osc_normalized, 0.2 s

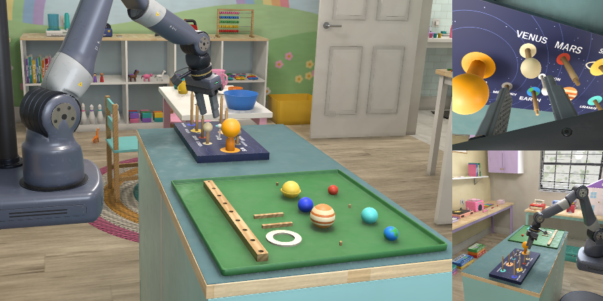R 515 276 127, 25 15 -96, -53 85 0, 43. Base. Camera 104 -1400 523, 26 92 -29, 97 -26 3

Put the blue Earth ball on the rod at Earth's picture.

[0.073, -0.217, 0.127, 0.000, 0.000, 0.000, 0.21, 0.000, 0.000, 0.000]
